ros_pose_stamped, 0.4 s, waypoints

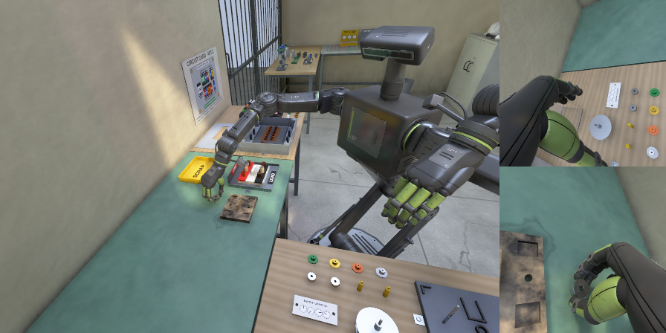R 660 -162 879, 0 -1 -100, 94 35 0, 22, tips 15 28 124, 24 66 125, 6 65 126, -10 40 61, -21 40 55. L 337 373 1171, 0 0 -100, -100 0 0, 96, tips 15 12 123, 21 -106 124, 4 -106 125, -13 -107 122, -28 -104 102. Base. Camera 739 587 1537, -25 -78 -58, -93 36 -8
right_pose: {position: {x: 0.6597, y: -0.1623, z: 0.8795}, orientation: {x: 0.571, y: 0.821, z: -0.003, w: 0.003}}
right_gripper: {position: 0.0222}
right_thumb: {thumb_x: 0.0151, thumb_y: 0.0284, thumb_z: 0.1241}
right_index: {index_x: 0.0236, index_y: 0.0659, index_z: 0.1252}
right_middle: {middle_x: 0.0060, middle_y: 0.0654, middle_z: 0.1256}
right_ring: {ring_x: -0.0101, ring_y: 0.0404, ring_z: 0.0610}
right_little: {little_x: -0.0209, little_y: 0.0402, little_z: 0.0552}
left_pose: {position: {x: 0.3373, y: 0.3727, z: 1.1711}, orientation: {x: 0.707, y: -0.707, z: 0.000, w: 0.001}}
left_gripper: {position: 0.0960}
left_thumb: {thumb_x: 0.0151, thumb_y: 0.0120, thumb_z: 0.1231}
left_index: {index_x: 0.0211, index_y: -0.1057, index_z: 0.1242}
left_middle: {middle_x: 0.0040, middle_y: -0.1062, middle_z: 0.1253}
left_ring: {ring_x: -0.0125, ring_y: -0.1069, ring_z: 0.1215}
left_little: {little_x: -0.0281, little_y: -0.1044, little_z: 0.1022}
base: {forward: 0.0000, left: 0.0000, turn_left: 0.000}

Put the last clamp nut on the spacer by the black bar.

right_pose: {position: {x: 0.6339, y: -0.1711, z: 0.9207}, orientation: {x: 0.304, y: 0.953, z: -0.003, w: 0.003}}
right_gripper: {position: 0.0074}
right_thumb: {thumb_x: 0.0161, thumb_y: 0.0415, thumb_z: 0.1200}
right_index: {index_x: 0.0227, index_y: 0.0600, index_z: 0.1237}
right_middle: {middle_x: 0.0057, middle_y: 0.0590, middle_z: 0.1232}
right_ring: {ring_x: -0.0098, ring_y: 0.0414, ring_z: 0.0574}
right_little: {little_x: -0.0212, little_y: 0.0406, little_z: 0.0523}
left_pose: {position: {x: 0.3367, y: 0.3722, z: 1.1715}, orientation: {x: 0.707, y: -0.707, z: -0.001, w: 0.001}}
